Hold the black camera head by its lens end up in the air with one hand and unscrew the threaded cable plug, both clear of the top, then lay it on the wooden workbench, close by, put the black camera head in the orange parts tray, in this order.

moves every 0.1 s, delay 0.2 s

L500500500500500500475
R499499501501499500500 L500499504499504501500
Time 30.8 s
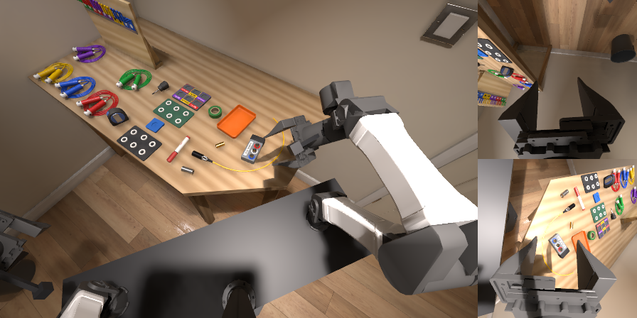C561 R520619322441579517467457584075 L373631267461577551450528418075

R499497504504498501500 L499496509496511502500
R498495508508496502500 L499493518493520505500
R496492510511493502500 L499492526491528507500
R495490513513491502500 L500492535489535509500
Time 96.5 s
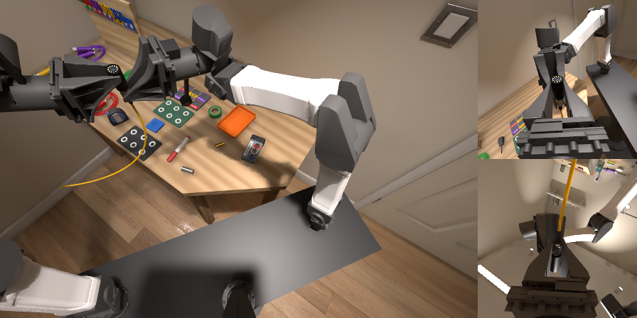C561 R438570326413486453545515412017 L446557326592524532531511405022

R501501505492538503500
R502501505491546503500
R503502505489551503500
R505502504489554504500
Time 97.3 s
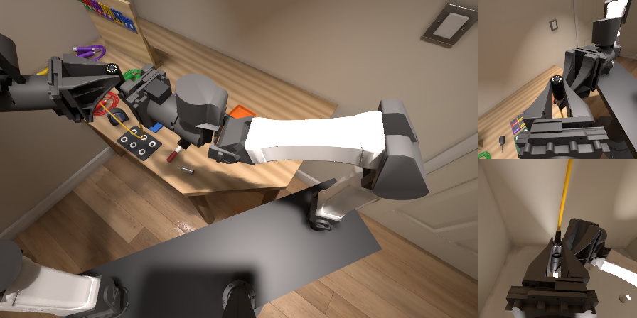C561 R441570330423481560440494420017 L446557326591524533531511406022

R502507496493532501500
R501507496495523500500
R500508498497514498500
hold
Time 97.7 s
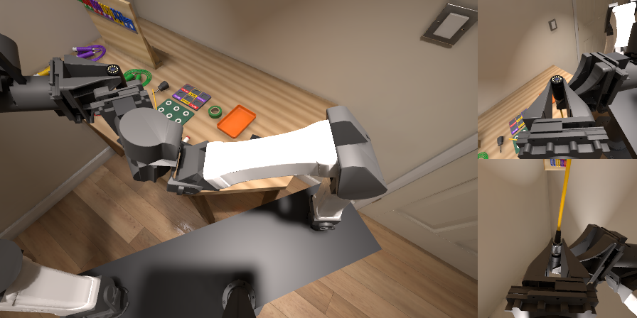C561 R442571329463485592410483460017 L446557326591524532531510405022

hold
hold
hold
R500504500
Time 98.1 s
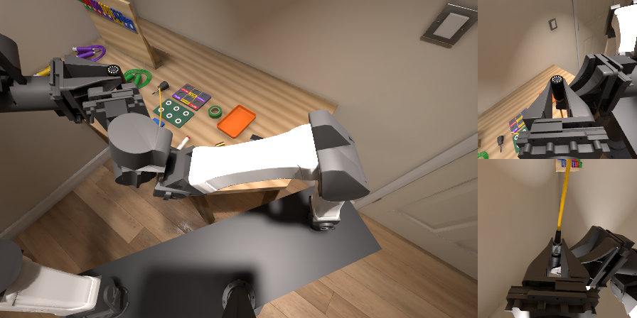C561 R442572328470487594407483468017 L446557326591524533531510405022

hold
R500504500500501498500
hold
hold
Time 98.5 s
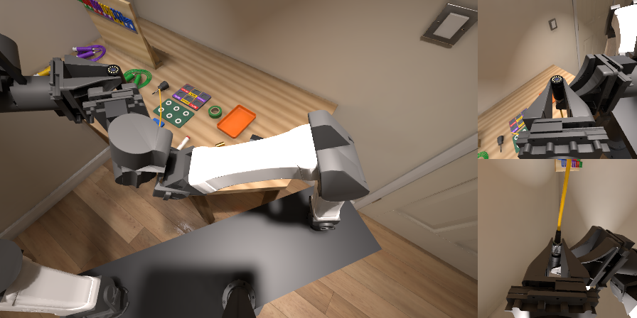C561 R442572328470487594407482468017 L446557326591524533531510405022

hold
hold
hold
R500504500500501498516
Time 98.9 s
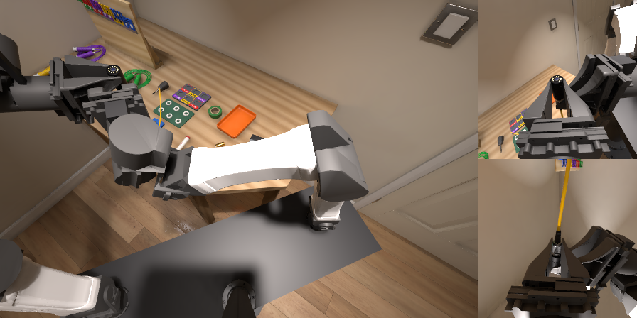C561 R442572328470487595407482468017 L446557326591524533531510405022

hold
hold
hold
R500501500500500499500
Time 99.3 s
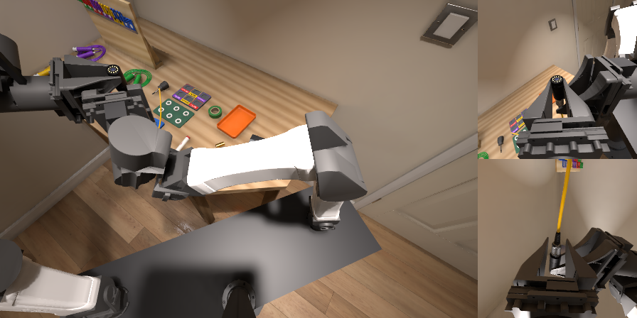C561 R442573328470487595407483468033 L446557326591524532531510405022

R500501500501494499500
R499500501503486498500
R497498501505473498500
R495498501507463497500
R494498500508453496500
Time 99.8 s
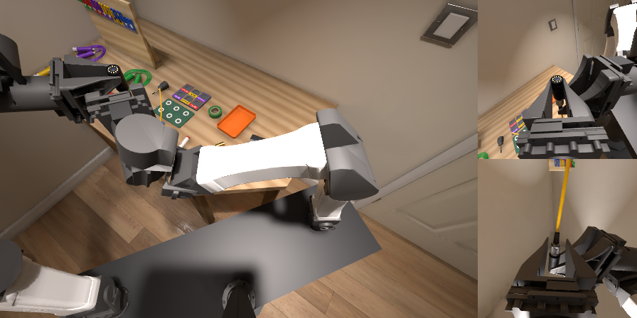C561 R442572329459485590411486457033 L446557326591524532531510405022

R494500498509447495500
R495500496509443495500
R496501494510443495500
R498501493509447495500
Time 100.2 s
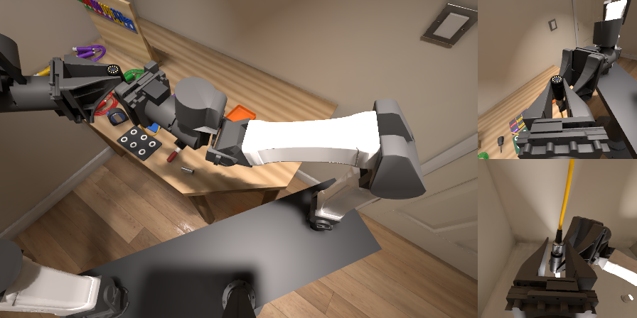C561 R439570329415478547452498412033 L446557326591524532531511405022

R499503495508453494500
R500504497507463494500
R500506498504473495480
R500505499502484496500
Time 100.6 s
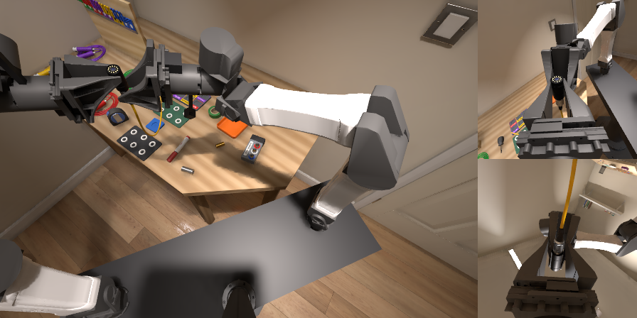C561 R438569327404480481517512402033 L446557326591524532531511405022

R500504500
hold
R500503501499501499500
R500502501498507500495
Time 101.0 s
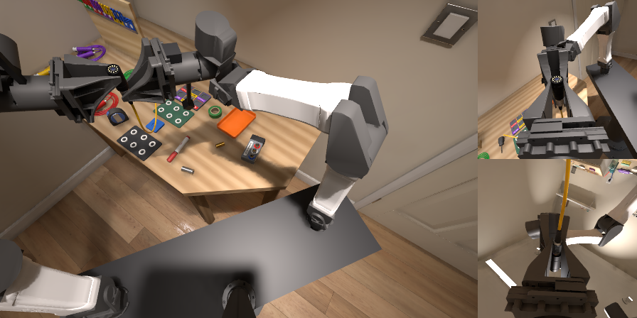C561 R438569327409484462536514408017 L446557326591524533531511405022

R500503502496515500500
R500502504494527501500
R501503505492537502500
R502503505490546503500
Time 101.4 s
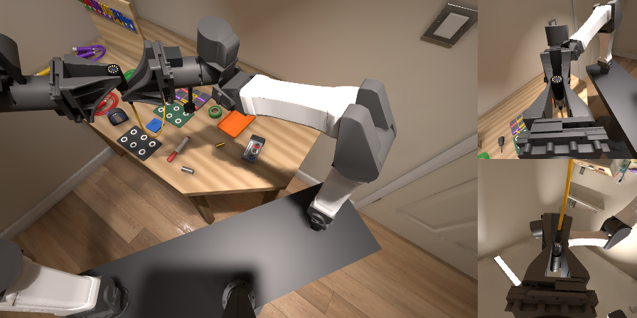C561 R439569327405483474524512404017 L446557326591524533531511405022

R504503505489553504500
R506504504488556504500
R507505502488556504500
R506507498489552504500
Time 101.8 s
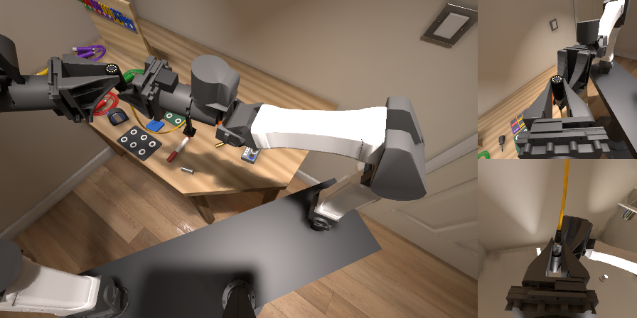C561 R439570329409479537462500407017 L446557326591524533531511406022

R505507497490546503500
R503508496492536502500
R501509496494526500500
R500509497497515498500
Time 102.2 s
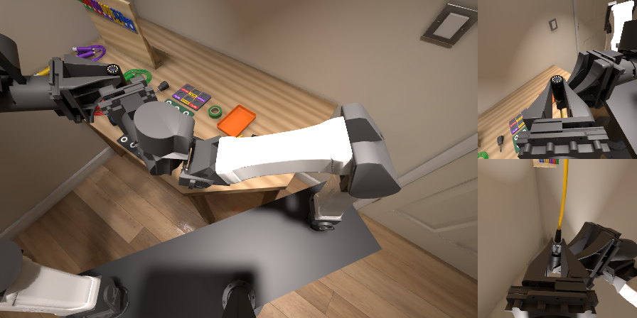C561 R442570329454483587414485452017 L446557326591524533531510405022

hold
hold
hold
hold
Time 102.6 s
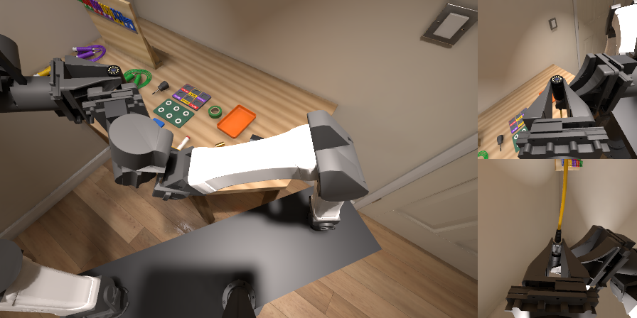C561 R442571328470486594407482468017 L446558326591525533531510405022

hold
R500504500499501498516
hold
hold
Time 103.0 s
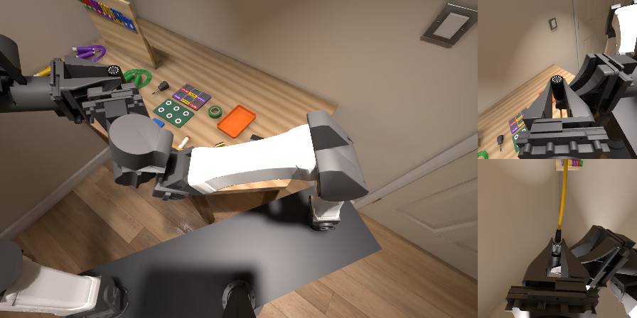C561 R442572328470487594407483468021 L446558326591525533531510405022

hold
R500501500501497499500
R499501501502490499500
R498499501504480498500
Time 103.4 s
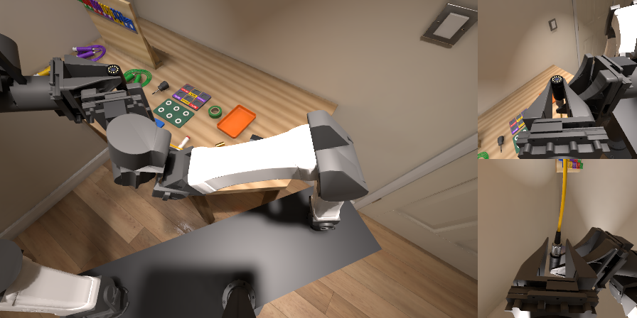C561 R442572329470487595407484468033 L446557326591524533531510405022

R496498501506469498500
R495498500508458497500
R494499499509450496500
R494500497509445495500
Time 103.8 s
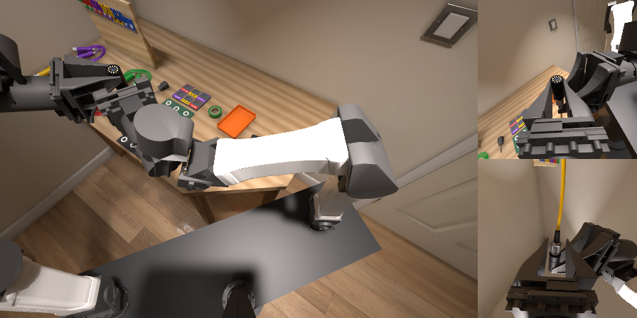C561 R441571329443482580420489441033 L446557326591524533531510405022

R495501495509443494500
R497501494509445494500
R499501494509449495500
R500503496508457495500
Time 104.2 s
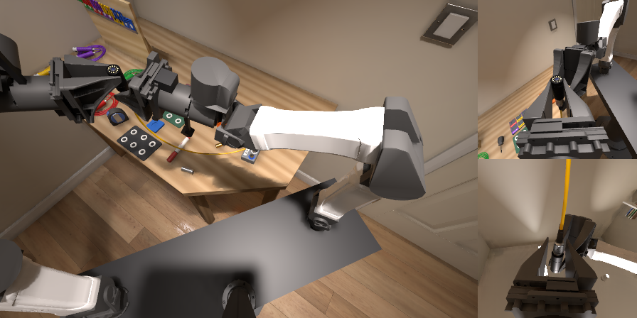C561 R439570329405478521478503402033 L446557326591524533531511405022

R500505497506468495500
R500504498503479497480
R500503499501490498500
hold
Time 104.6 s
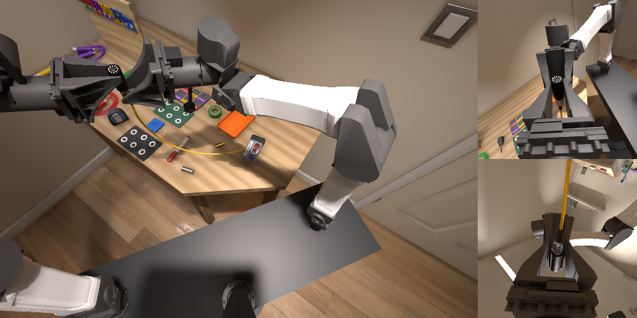C561 R438569327407483468530514406033 L446557326591524533531511405022

hold
R500501501499503500500
R500501502498510500495
R500501503496520501500
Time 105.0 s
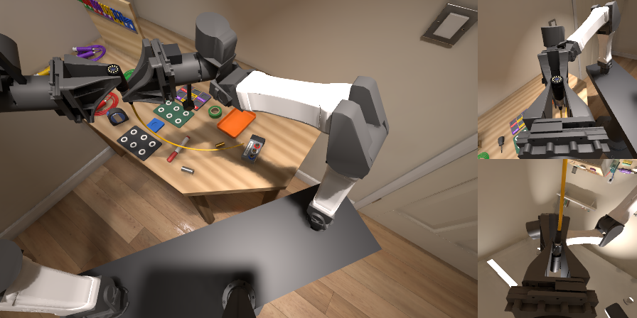C561 R438570327408484463535514407017 L446557326591524533531511405022

R501501504493532502500
R501502505491542503500
R503502505489550503500
R505503504488556504500
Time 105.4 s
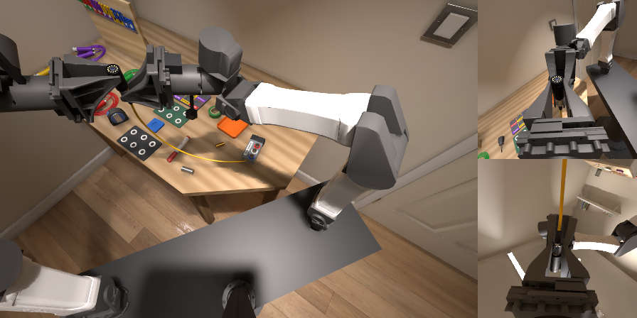C561 R439570327402481493506509401017 L446557326591524533531511406022

R506504503488558505500
R507506501489555504500
R505507497490549504500
R503509496491541503500
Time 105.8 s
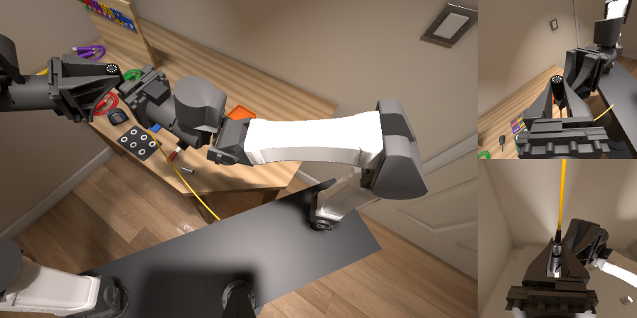C561 R440570330425480563437494422017 L446557326591524533531511406022

R502508496493531502500
R502504497496520501500
hold
R500499499500503501500
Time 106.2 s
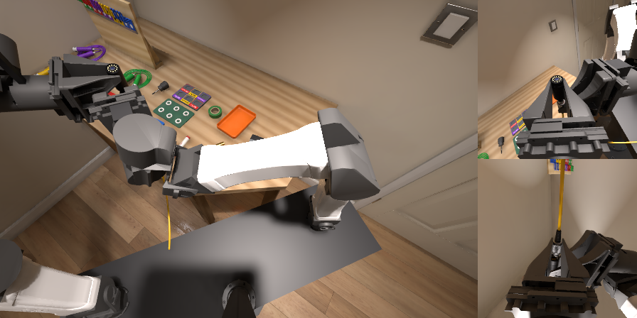C561 R442574329465487593408485464017 L446557326592523532531511405022

hold
hold
hold
hold
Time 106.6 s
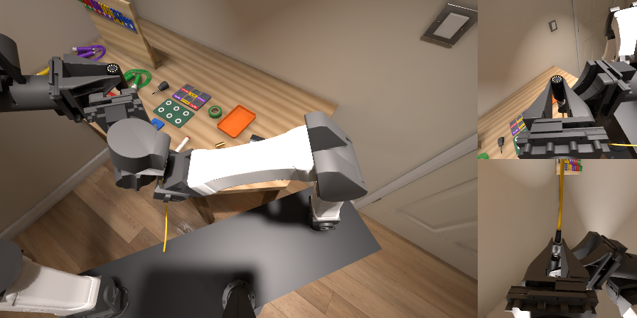C561 R442574328470488595406485468017 L446557326592523532531511405022

hold
hold
hold
hold
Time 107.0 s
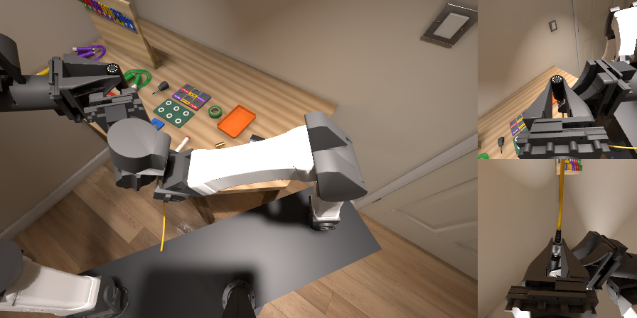C561 R442574328470488595406485468017 L446557326592523532531511405022

hold
hold
R499502507501497500500
R498505515501493498500
